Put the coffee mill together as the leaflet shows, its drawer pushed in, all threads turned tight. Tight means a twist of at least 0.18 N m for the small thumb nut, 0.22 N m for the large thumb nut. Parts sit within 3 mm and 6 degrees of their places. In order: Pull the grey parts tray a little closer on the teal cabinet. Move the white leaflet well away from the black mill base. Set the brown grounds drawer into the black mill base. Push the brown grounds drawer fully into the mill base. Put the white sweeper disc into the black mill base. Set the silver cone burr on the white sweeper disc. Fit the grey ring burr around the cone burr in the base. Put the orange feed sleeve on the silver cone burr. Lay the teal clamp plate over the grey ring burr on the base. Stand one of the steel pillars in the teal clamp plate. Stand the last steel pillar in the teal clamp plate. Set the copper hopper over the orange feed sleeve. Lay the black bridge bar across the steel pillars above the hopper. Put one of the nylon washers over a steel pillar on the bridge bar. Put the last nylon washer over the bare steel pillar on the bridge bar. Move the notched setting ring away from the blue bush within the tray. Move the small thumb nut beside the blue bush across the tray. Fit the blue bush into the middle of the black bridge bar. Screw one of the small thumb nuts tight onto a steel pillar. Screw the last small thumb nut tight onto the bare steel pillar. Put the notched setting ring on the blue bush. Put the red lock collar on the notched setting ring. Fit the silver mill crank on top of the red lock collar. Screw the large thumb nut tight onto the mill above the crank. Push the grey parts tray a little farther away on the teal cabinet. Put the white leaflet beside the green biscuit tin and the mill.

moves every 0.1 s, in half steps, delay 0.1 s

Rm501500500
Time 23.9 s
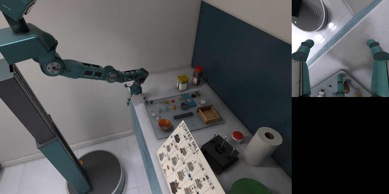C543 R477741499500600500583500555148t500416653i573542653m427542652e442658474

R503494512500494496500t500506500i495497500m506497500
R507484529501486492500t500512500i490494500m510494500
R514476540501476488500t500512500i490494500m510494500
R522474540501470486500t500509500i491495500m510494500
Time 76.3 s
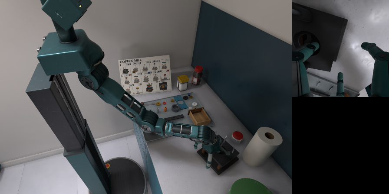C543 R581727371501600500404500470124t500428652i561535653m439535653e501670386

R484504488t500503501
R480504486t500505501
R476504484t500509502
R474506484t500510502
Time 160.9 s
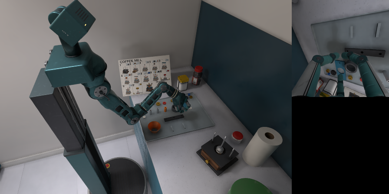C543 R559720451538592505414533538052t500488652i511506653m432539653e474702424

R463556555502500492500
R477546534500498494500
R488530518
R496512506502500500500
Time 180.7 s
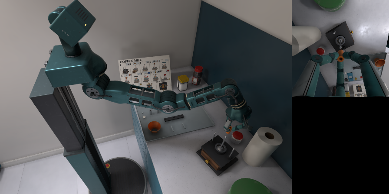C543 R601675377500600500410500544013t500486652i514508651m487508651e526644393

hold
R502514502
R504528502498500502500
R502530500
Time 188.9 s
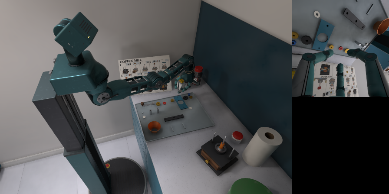C543 R558707487460591490411459479044t500470652i526515652m474515652e511657452

R500530500e500532500
R500532500e500532500
R500530500e500530500
R500528500e500528500
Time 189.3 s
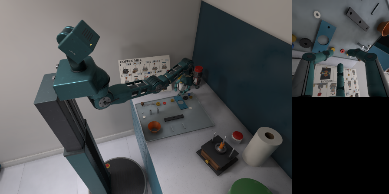C543 R558714487461591490411459479044t500470652i526515652m474515652e511664452

R500530500e500530500
R500530500e500532500
R500534500e500534500
R500534500e500534500
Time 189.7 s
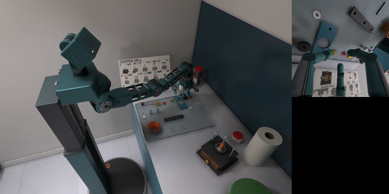C543 R558721487461591490411459479044t500470652i526515652m474515652e511671452

R500532500e500532500
R500530500e500532500
R500532498e502534500
R500534498e500534500
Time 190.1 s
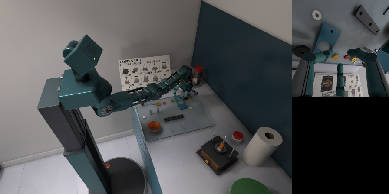C543 R558728487461591490411459479044t500470652i526515652m474515652e511678452

R500530500e500530500
R500524500e502528502
R500516500e502524502
Re504512502
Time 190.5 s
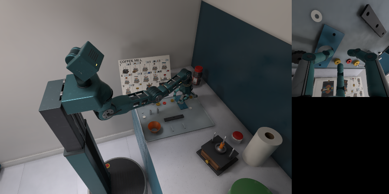C543 R558734487460591490411459479044t500470652i526515652m474515652e511685452

hold
hold
hold
hold
hold
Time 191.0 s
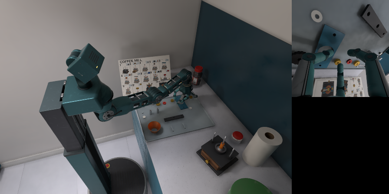C543 R558734487461591490411459479044t500470652i526515652m474515652e511686452

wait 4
R500506502
R500512502
R500514502
R502514502
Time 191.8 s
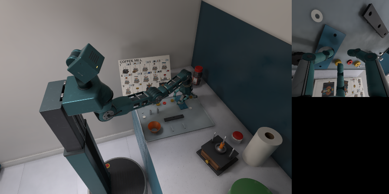C543 R558735487460591490411459479044t500470652i526515652m474515652e511687452

R502514500
R500512500
hold
R500502500
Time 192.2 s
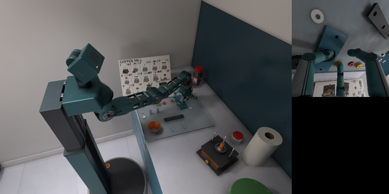C543 R558738488460591490411459479044t500470652i526515652m474515652e511687452

R500500494
R500500488
R502500480
R502500474
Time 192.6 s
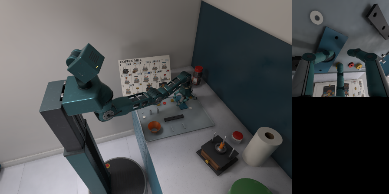C543 R558739487461591490411460479044t500470652i526515652m474515652e511689451

R502500474
R502502472
R502500472
R501500472t500500501
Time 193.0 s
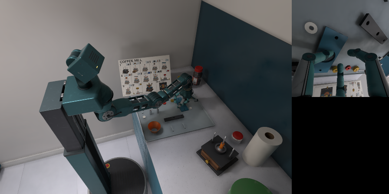C543 R558739481461591490411460479044t500470652i526515652m474515652e511694448

R502500476
R502502480
R500502488t500499500
R500500496
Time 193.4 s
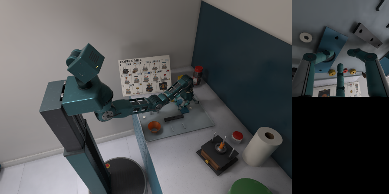C543 R559739476461591490411460479043t500471653i526515652m474515652e511698445

R500496500
R500490504
R500484504t500499500
R500482502
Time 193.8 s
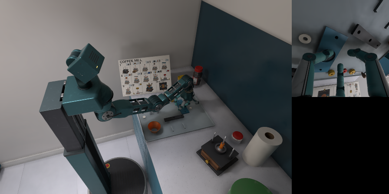C543 R559738475461591490411459479044t500470653i526515652m474515652e511697445

R500488500t500501500
Rt500501500
hold
hold
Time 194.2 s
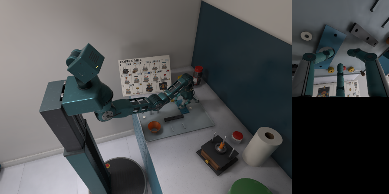C543 R559735476461591490411459479044t500470653i526515652m474515652e512696446

R514486508502498494500
R532472519504498484500
R551480529508496474500
R561502535507496470500
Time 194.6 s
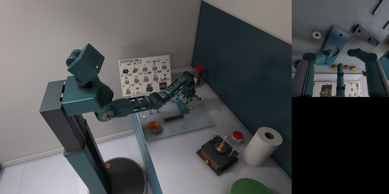C543 R564732479468594492408467477044t500470653i526515652m474515652e512693447

R556522527508496474500
R542530517506498480500
R522524508504500486500
R508510504
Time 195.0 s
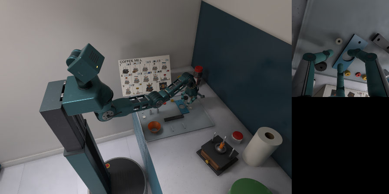C543 R575736484485599495405484474044t500470653i526515652m474515652e512692448

hold
hold
hold
Rt500504501i505503500m495503500
Rt500505501i507504502m493504502
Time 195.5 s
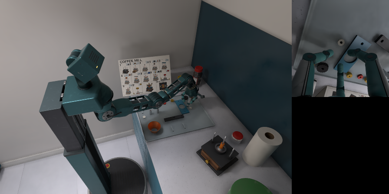C543 R575737484487599496405486474044t500470653i527515652m474515652e512693448

Rt500510497i507504502m493504502
Rt500512495i507504501m493504501
Rt500512495i507504501m493504501
Rt500509497i507504501m493504501
